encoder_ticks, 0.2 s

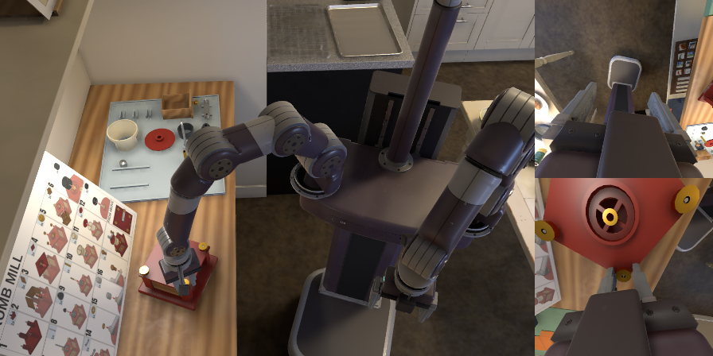R joints 46 40 36 84 0 19 91, 333 -471 111, 1 -1 -100, -68 73 -1, 31. L joints -25 7 16 117 0 40 25, 346 56 336, 0 0 -100, 0 -100 0, 94. Torso joints 880. Base. Camera 819 -92 1292, -60 -18 -78, -29 96 0
2571,2506,2456,3007,2046,2263,3087,31,1767,2125,2229,3379,2049,2507,2328,94,880,0,0,2048

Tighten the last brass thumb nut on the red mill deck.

2571,2506,2457,3006,2044,2260,2780,31,1767,2125,2229,3379,2049,2507,2328,94,880,0,0,2048
